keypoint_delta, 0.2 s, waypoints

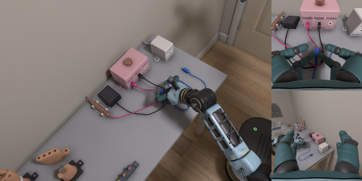R 252 552 694, -96 10 -25, -25 1 97, 112, tips 19 -66 131, 19 66 131, -19 66 131, -19 -66 131. L -27 843 465, -63 56 54, 65 0 76, 36, tips 19 26 111, 19 -26 111, -19 -12 130, -19 11 129. Base. Camera 1726, -14 86 48, 99 16 0

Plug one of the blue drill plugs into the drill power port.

R500500500500500500500500500 L502472525500499501496499493t500500500i500500500m500523488r500478488
